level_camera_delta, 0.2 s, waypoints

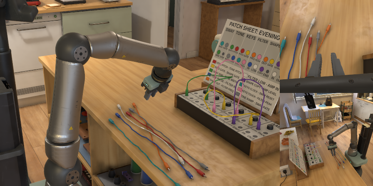R 39 574 1347, -26 82 51, 75 -15 64, 21. Base. Camera 677, 0 39 92, 100 0 0

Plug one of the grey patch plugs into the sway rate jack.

R472524502507516522500 B500500500
